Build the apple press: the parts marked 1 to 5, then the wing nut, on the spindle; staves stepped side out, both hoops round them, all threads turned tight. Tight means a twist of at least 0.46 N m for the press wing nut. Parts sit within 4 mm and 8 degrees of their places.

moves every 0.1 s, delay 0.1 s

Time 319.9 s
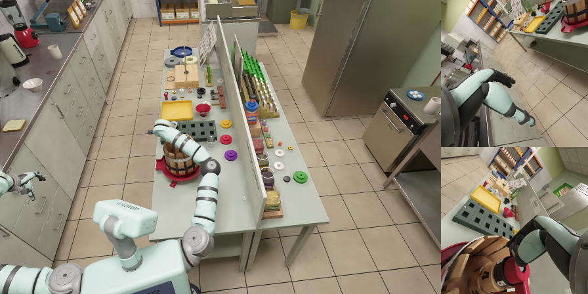C548 R442739491505598517526482595000t517537568i515536603m505536563e492721417 L317720391500600500506500400078t513506604i518415605m503416605e300715307

Ri499504502
Ri499504501
Ri499503501
R502499499
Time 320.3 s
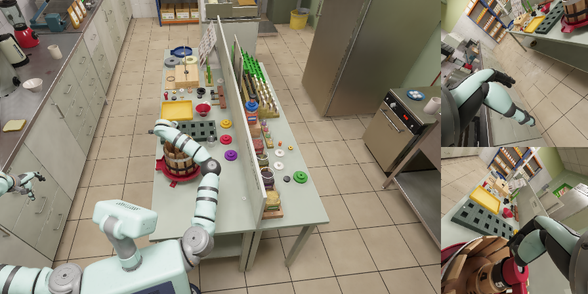C548 R442739491505598517526482595000t517537567i515539604m505536563e492721417 L316720391500600500506500400078t513506604i518415605m503416605e300715307

R503500499
Ri500502501
hold
R502499499
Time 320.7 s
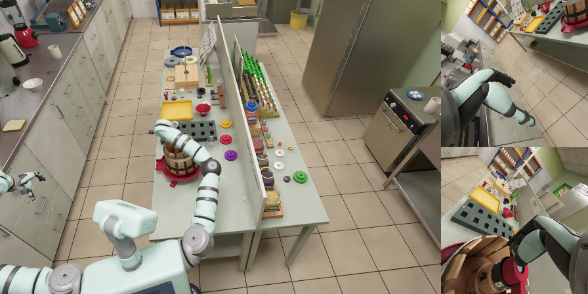C548 R442739491505598517526482595000t517537567i515540605m505536563e493721417 L317720391500600500506500400078t513506604i518415605m503416605e300715307

Ri499501500
hold
R502498500
R503497500499500500500
R505497501i500502501
R506498501
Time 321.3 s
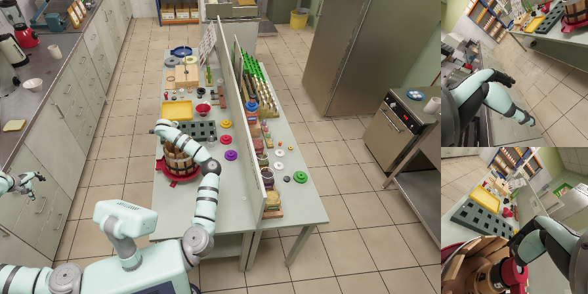C548 R443739491505598517526483595000t517537567i515539604m505536563e492721417 L317720391500600500506500400078t513506604i518415605m503416605e300715307

R506499500
R507499500i499503501
R507499500
R506499500
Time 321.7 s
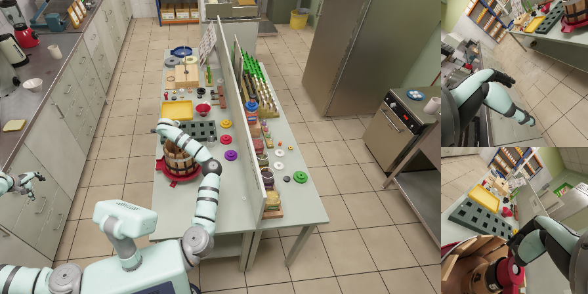C548 R445739492505599516526483595000t517537567i515540605m505536563e494721417 L317720391500600500506500400078t513506604i518415605m503416605e300715307

R506499500
R507499499
R507498499
R507498499
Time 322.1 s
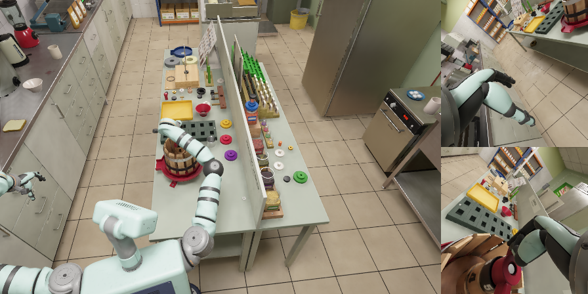C548 R447739492505599516526483595000t517537567i514541605m505536563e496721417 L317720391500600500506500400078t513506604i518415605m503416605e300715307

R506499498
R506499498
R507499498
R507499497
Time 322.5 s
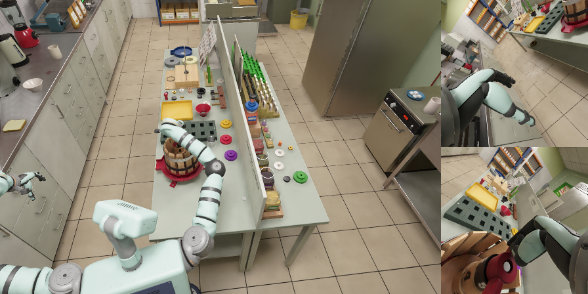C548 R449739492505599516526483595000t517537567i514541605m505536563e498721416 L317720391500600500506500400078t513506604i518415605m503416605e300715307

R507499497
R507499497
R507499497
R508499496
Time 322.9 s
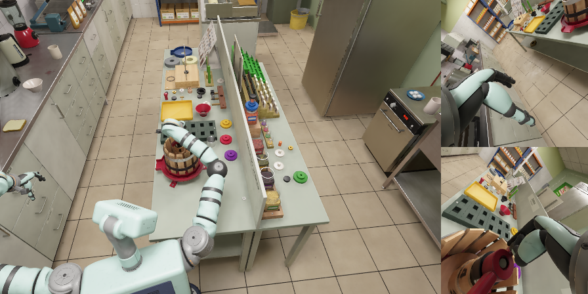C548 R451739491505599517526483595000t517537567i514541605m505536563e500721416 L316720391501600500506500400078t513506604i518415605m503416605e300715307

R509499496i500501500
R509499496
R509499495
R509499495
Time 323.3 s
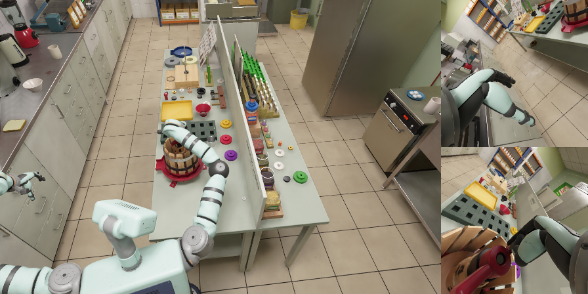C548 R452739491505599517525483595000t517537567i515541605m505536563e502721415 L316720391501600500506500400078t513506604i518415605m503416605e300715307

R510499494i499498500
R511499494
R511499494i499498499
R511499493i500496499
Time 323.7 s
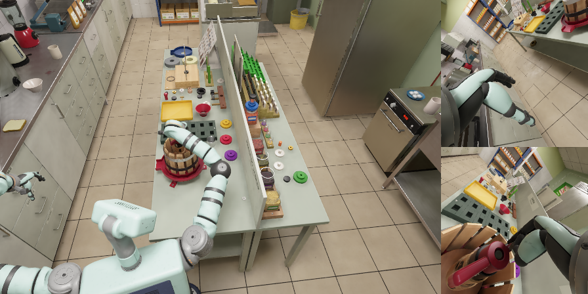C548 R453739489504599517525483595000t517537567i514544606m505536563e505721415 L316720391501600500506500400078t513506604i518415605m503416605e300715307

R504498497500500500500
Ri500495498
R504498497i500495498
hold
